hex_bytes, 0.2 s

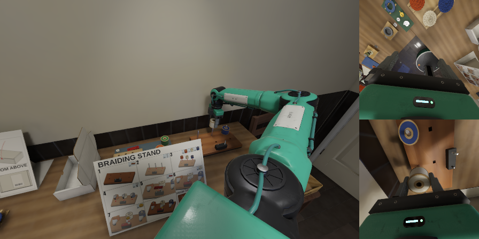R 221 542 729, 0 100 0, 23 0 -97, 53. L -658 305 -16, 0 100 0, 60 0 80, 110. Base. Head -53 35. Camera 681, 0 58 82, 100 0 0

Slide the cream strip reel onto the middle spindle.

8197F98718008008009B5800800800800800800000800800800800800
